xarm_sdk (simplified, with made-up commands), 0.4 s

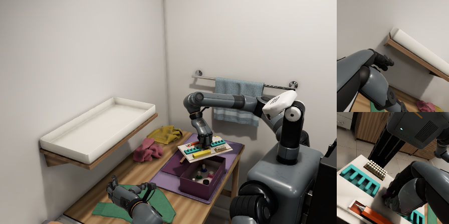R 483 -139 219, 3 -4 -100, -92 39 -4, 7, tips 17 34 123, 24 57 125, 6 57 124, -14 43 57. L 458 359 311, 57 -77 -28, -81 -57 -10, 96, tips 17 13 122, 29 -106 123, 6 -107 125, -18 -107 121. Base. Camera -204 837 974, 62 -65 -43, -74 -67 -4
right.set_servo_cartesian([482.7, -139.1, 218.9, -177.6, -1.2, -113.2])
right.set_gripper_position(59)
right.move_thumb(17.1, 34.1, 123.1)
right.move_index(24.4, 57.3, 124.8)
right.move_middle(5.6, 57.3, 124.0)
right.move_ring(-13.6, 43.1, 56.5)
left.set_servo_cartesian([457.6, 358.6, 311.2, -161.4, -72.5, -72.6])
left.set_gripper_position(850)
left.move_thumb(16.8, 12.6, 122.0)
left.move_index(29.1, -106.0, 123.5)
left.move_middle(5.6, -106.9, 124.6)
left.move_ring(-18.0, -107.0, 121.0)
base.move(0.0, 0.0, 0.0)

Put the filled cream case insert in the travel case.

right.set_servo_cartesian([477.4, -127.2, 187.5, -177.9, -2.2, -95.6])
right.set_gripper_position(0)
right.move_thumb(18.9, 52.1, 116.3)
right.move_index(23.4, 46.2, 120.7)
right.move_middle(5.6, 48.6, 120.2)
right.move_ring(-13.5, 43.2, 56.6)
left.set_servo_cartesian([457.3, 358.6, 311.3, -161.3, -72.6, -72.7])
base.move(0.1, 0.0, 0.0)
